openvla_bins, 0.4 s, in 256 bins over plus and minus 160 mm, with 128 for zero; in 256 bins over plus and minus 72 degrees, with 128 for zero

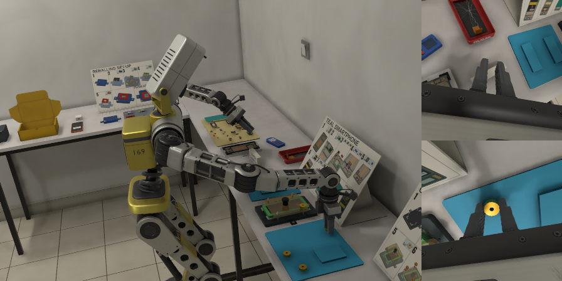R 428 316 1670, 10 90 42, 14 40 -91, 25. L 189 -52 2183, 73 69 3, -37 42 -82, 14. Base. Camera 1835, -10 -90 -42

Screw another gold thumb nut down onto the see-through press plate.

105 78 125 126 115 122 43 128 128 128 128 128 128 33 128 128 128
